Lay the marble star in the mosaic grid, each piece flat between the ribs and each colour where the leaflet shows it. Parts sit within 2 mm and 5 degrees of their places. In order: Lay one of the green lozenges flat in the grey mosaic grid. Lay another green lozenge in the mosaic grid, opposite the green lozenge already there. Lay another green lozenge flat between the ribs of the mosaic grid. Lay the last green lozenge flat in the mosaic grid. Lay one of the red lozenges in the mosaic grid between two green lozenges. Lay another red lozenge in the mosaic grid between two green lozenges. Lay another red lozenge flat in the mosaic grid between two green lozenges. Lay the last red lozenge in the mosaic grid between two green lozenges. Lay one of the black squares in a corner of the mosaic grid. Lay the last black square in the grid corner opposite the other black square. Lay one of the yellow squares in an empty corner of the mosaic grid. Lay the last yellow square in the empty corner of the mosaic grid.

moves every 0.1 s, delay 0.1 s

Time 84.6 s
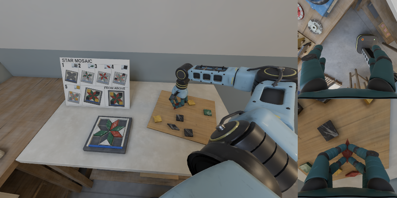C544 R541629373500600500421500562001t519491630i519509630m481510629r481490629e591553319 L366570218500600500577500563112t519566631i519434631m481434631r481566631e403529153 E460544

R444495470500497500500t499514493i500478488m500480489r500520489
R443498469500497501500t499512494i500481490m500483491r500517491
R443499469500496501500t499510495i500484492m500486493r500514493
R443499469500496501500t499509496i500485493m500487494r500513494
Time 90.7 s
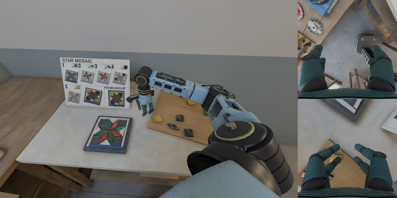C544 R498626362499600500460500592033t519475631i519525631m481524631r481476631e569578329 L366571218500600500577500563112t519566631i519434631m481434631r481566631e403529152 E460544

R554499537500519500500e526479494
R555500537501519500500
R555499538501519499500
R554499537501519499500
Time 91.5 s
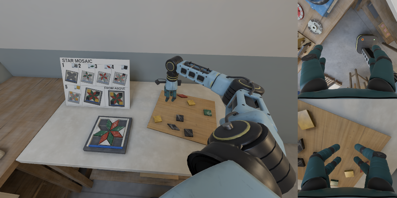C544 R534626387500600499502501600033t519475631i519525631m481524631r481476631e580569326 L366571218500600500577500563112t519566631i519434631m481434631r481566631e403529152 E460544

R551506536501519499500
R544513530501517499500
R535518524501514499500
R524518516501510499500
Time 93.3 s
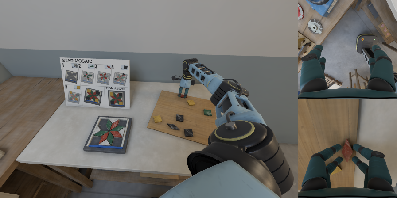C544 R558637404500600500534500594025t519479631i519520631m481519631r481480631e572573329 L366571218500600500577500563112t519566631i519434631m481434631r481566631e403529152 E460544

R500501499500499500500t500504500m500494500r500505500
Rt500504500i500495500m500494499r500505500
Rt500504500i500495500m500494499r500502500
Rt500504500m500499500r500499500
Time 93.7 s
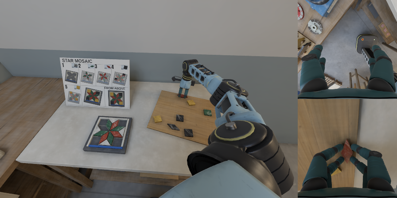C544 R558638404500600500533500594014t519484631i519515631m481513631r481484631e571574329 L366571218500600500577500563112t519566631i519434631m481434631r481566631e403529152 E460544

Rt500499500i500495500
Rt500503499i500495498m500493497r500507498
Rt500505498i500492497m500489496r500511496
Ri500493497m500490496
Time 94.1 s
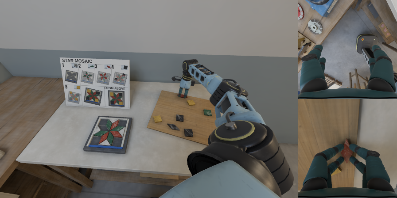C544 R558638404500600500533500594011t519485631i519512631m481512631r481484631e571574329 L366571218500600500577500563112t519566631i519434631m481434631r481566631e403529152 E460544

Rm500492497r500509497
Ri500494498m500493498r500507498
Rt500503499i500495498m500493497r500507498
Rt500503499i500494497m500492497r500508497
Rt500504499i500492497m500491496r500510497
Rt500505498i500491496m500489495r500511496
Rt500506498i500490495m500488494r500512495
Rt500506497i500489494m500487493r500513494
Rt500507497i500487494m500485493r500514494
R500500499t500508497i500486493m500484492r500516493
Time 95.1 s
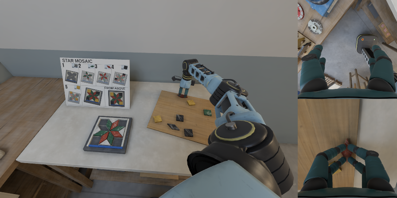C544 R558638404500600500533500594002t519490629i519508630m481508630r481489630e571574330 L366571218500600500577500563112t519566631i519434631m481434631r481566631e403529153 E460544

R500498499t500509496i500485492m500483491r500517492
R500494499i500484491m500482490r500518491
R500488498t500510495i500483491m500481490r500519490
R496478495t500511495i500482490m500480489r500520490
R490470489500501500500t500512494i500480489m500479488r500521488
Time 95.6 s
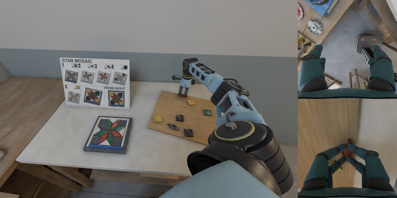C544 R558634404500600500533500594002t519490629i519508629m481508630r481489630e573572329 L366571218500600500577500563112t519566631i519434631m481434631r481566631e403529152 E460544

R476471479
R464478469500502500500
R454488461
R450494458499502501500
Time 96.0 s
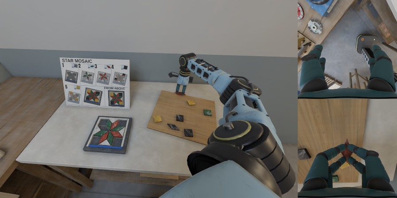C544 R547626395501600501535499594002t519490629i519508629m481508630r481489630e580569326 L366571218500600500577500563112t519566631i519434631m481434631r481566631e403529152 E460544

R449498456499502501500
R449500457
R449500457499502501500
R448500458
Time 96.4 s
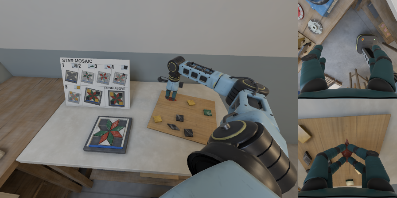C544 R532626383501600501536499593002t519490629i519508629m481508630r481489630e582568325 L366571218500600500577500563112t519566631i519434631m481434631r481566631e403529153 E460544

R447500460499502501500
R445500462
R445500464499502500500
R444500466
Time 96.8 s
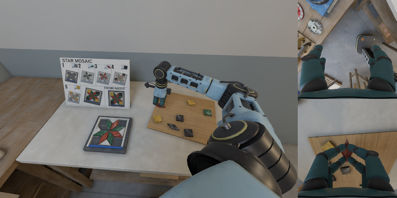C544 R513626370500600500538500592002t519490629i519508629m481508630r481489630e577573326 L366571218500600500577500563112t519566631i519434631m481434631r481566631e403529153 E460544

R443499467500502500500
R442499469
R441499471500502501500
R441499473
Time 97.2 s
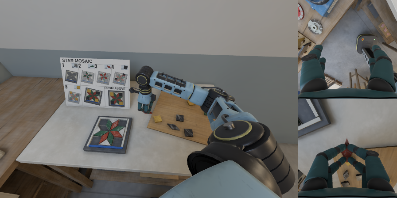C544 R491626358501600500540499591002t519490629i519508629m481508630r481489630e560584330 L366571218500600500577500563112t519566631i519434631m481434631r481566631e403529152 E460544

R440499474
R440499475500501501500
R439499476500502501500
R439500477
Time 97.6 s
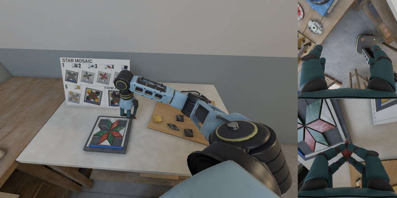C544 R472626350501600500542500591002t519490629i519508629m481508630r481489630e546588330 L366571218500600500577500563112t519566631i519434631m481434631r481566631e404529152 E460544

R439500477501502501500
R441501478
R448503479
R457505481500501501500
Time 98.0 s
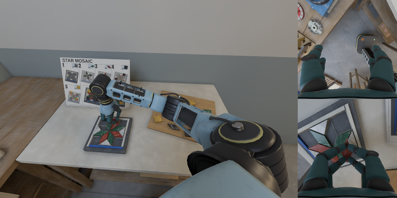C544 R451626343501600500544500590002t519490629i519508629m481508630r481489630e526588328 L366571218500600500577500563112t519566631i519434631m481434631r481566631e404529152 E460544

R470506486
R481506490
R491506495
R497506498
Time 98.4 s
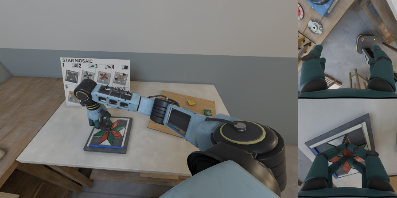C544 R440629338501600500545500590002t519490629i519508629m481508630r481489630e514587324 L366571218500600500577500563112t519566631i519434631m481434631r481566631e404529153 E460544

R500505500
hold
R502502500
hold
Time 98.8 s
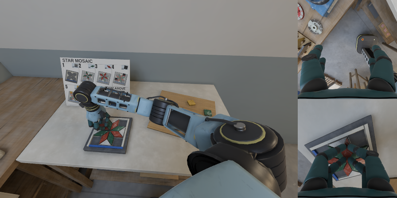C544 R439630338500600500544500590002t519490629i519508629m481508630r481489630e514588323 L366571218500600500577500563112t519566631i519434631m481434631r481566631e404529152 E460544

R502500499
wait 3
R502500500
R504500500
R504501500
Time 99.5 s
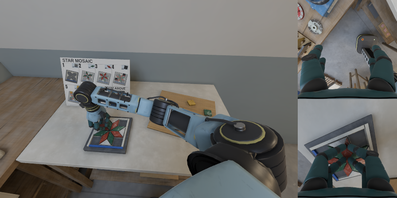C544 R440630338500600500544500590002t519490629i519508629m481508630r481489630e514588323 L366571218500600500577500563112t519566631i519434631m481434631r481566631e404529152 E460544

R503502500
R502503501
R501504500
R501505500
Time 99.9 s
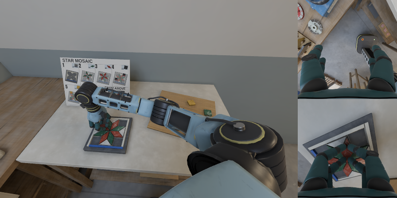C544 R440631338500600500544500590002t519490629i519508629m481508630r481489630e515589323 L366571218500600500577500563112t519566631i519434631m481434631r481566631e404529152 E460544

R501504500
R502503500
hold
hold
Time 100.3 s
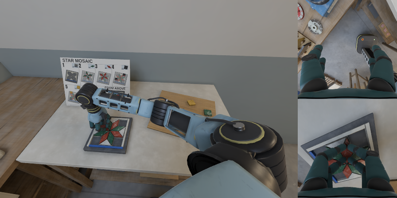C544 R440633338500600500544500590002t519490629i519508629m481508630r481489630e515589323 L366571218500600500577500563112t519566631i519434631m481434631r481566631e404529152 E460544

hold
R502499500500503500500
R502498500500505500500t499503498i500491495m500489494r500511494
R502497500500505500500t499486501i500512500m500511500r500491500
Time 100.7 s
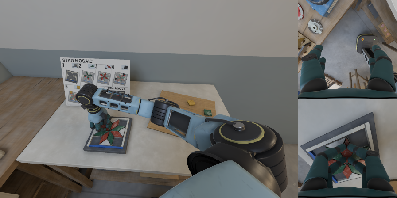C544 R440633338500600500546500589002t519490629i519508629m481508630r481489630e515589323 L366571218500600500577500563112t519566631i519434631m481434631r481566631e404529152 E460544

R502496500t499476502i500527502m500526501r500476501
R503493500t500474502i500530502m500530501r500473501
R506489499t500484501i500521501m500521501r500480501
R516484499500499500500t500494500
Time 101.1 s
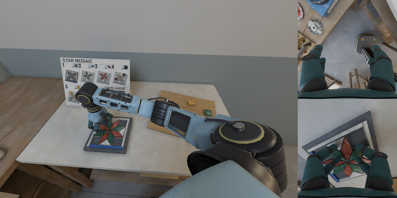C544 R441631338500600500549500587048t519467631i519531631m481531631r481469631e515589323 L366571218500600500577500563112t519566631i519434631m481434631r481566631e404529153 E460544

R529482499500497500500i500503500e526498513
R547486499500495500500r500499500e545494521
R561493498500493500500e560492522
R569498497499493499500e569489519
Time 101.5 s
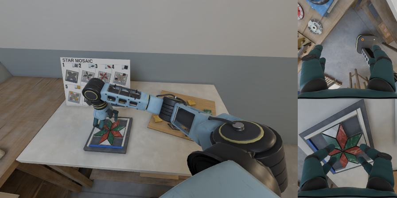C544 R454626337499600501545499590056t518464631i519536631m481536631r481464631e529588329 L366571218500600500577500563112t519566631i519434631m481434631r481566631e404529153 E460544

R572499496499493499500e571486513
R572500496499493499500e571484507
R572500496499493499500
R571500496498493499500
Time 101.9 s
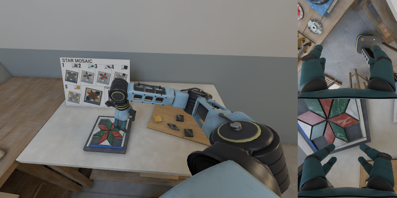C544 R475626336499600501538499593056t518464631i519536631m481536631r481464631e548584332 L366571218500600500577500563112t519566631i519434631m481434631r481566631e403529152 E460544

R571500496498493499500
R571500497499493499500
R572500497499492499500
R572500497499492499500
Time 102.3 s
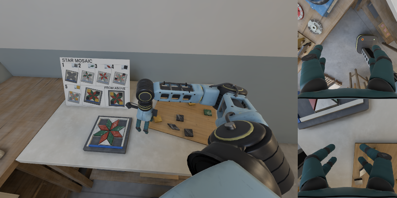C544 R498626335499600501530500595056t518464631i519536631m481536631r481464631e572575328 L366570218500600500577500563112t519566631i519434631m481434631r481566631e403529153 E460544

R571500496499492499500
R571499496499493499500
R571499496499493499500
R571501497500493499500
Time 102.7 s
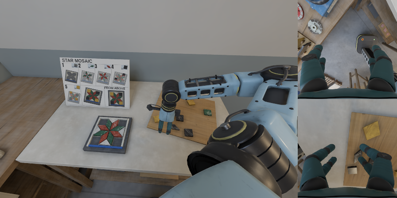C544 R522626334499600500521500598056t518464631i519536631m481536631r481464631e592551318 L366570218500600500577500563112t519566631i519434631m481434631r481566631e403529153 E460544

R568505497500493500500
R560512497500494500500
R548517497499495500500
R533518498
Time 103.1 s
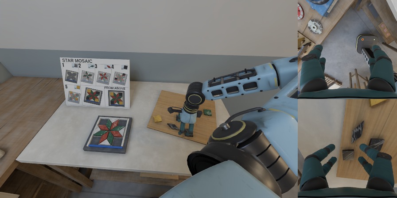C544 R545629333499600500513500599056t518464631i519536631m481536631r481464631e597528303 L366570218500600500577500563112t519566631i519434631m481434631r481566631e403529153 E460544

R521516499500498499500
R511511500
R504508499
R501505499
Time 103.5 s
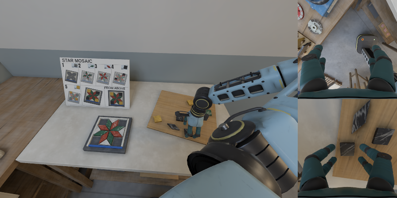C544 R552634332500600500510500599056t518464631i519536631m481536631r481464631e597526301 L366570218500600500577500563112t519566631i519434631m481434631r481566631e403529153 E460544

hold
R501502499
hold
hold
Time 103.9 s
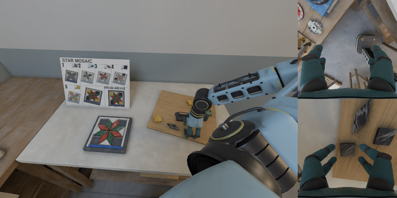C544 R552635332500600500510500599056t518464631i519536631m481536631r481464631e597527301 L366570218500600500577500563112t519566631i519434631m481434631r481566631e403529153 E460544

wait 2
R500499500
R500501500t500505500i500495500m500495500r500505500
R501505500
R501507500500499500500t500505500i500495500m500495500r500505500
R501507500t500505500i500495500m500495500r500505500
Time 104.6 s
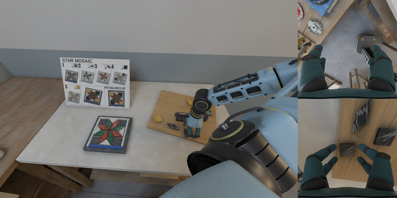C544 R552636333500600500510500599049t518468631i519533631m481533631r481467631e597527302 L366570218500600500577500563112t519566631i519434631m481434631r481566631e403529153 E460544

Rt500505500i500495500m500495500r500505500
R501502499t500505500i500495500m500495500r500505500
Rt500505500i500495500m500495500r500505500
Rt500505500i500495500m500495500r500505500
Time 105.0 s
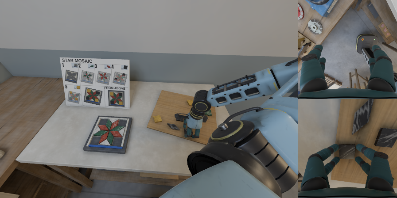C544 R552638333500600500510500600037t518474631i519527631m481527631r481473631e597528303 L366570218500600500577500563112t519566631i519434631m481434631r481566631e403529153 E460544

Rt500499500i500495500m500495500r500505500
Rt500501500i500499500m500499500r500501500
Rt500506498i500491498m500492498r500508498
Rm500492498
Rt500506499i500491498m500491498r500509498
